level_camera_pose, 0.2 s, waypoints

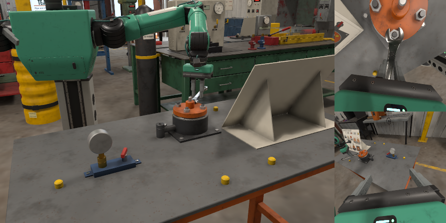R -543 90 902, 75 53 -40, -50 4 -87, 110. L 115 323 1072, -1 100 -1, -94 -1 35, 20. Base. Camera 426, -1 35 94, 100 2 0
R364523476575553460450504413110 L529581518499600499406499535020 B500500500

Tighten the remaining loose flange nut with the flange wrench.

L532581517501600499413501550000
